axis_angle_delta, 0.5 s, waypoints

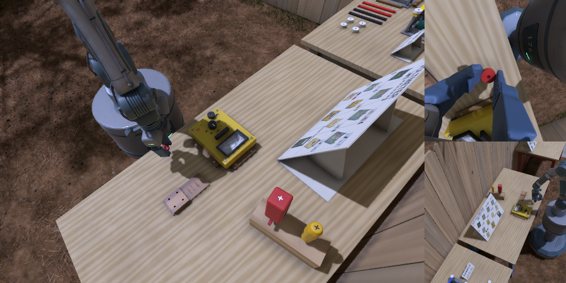R 312 -17 54, -9 6 -99, -77 63 10, 27. Base. Camera 791 -85 697, -49 25 -84, 62 78 -13

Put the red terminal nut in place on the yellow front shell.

position: 0.1 12.4 2.8; rotation: 0.08 0.02 1.00 15.1; gripper: 1.8
base: 0.0 0.0 0.0
